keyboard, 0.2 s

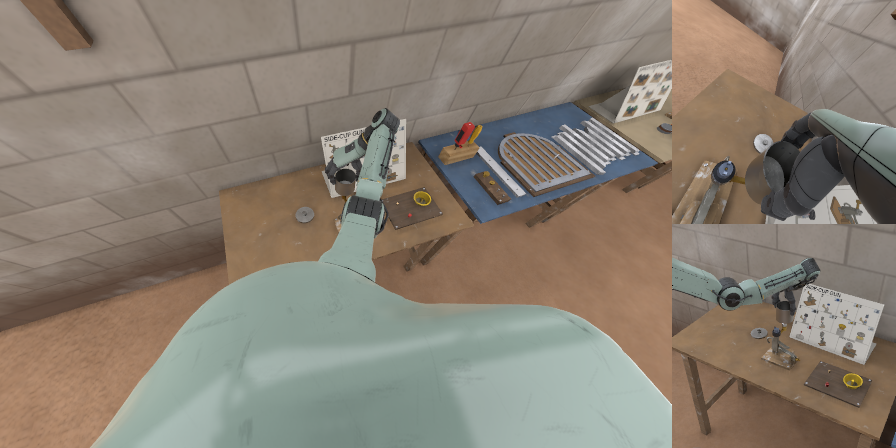R 35 689 601, 0 100 0, -100 0 -5, 76, tips 20 5 149, 31 100 150, 8 101 150, -13 52 67. Base. Camera 942, 0 87 49, 100 0 0

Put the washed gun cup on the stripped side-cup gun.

> f3 x15
